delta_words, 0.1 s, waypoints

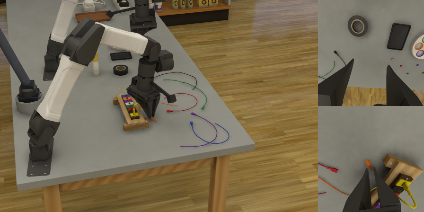R -26 937 1474, -12 99 2, -63 -6 -78, 13. L -106 832 1898, 4 100 0, -12 1 99, 75. Camera 960, 0 52 85, 100 0 0

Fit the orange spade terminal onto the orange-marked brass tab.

R down 9 away 1 tipaway 0 L right 0
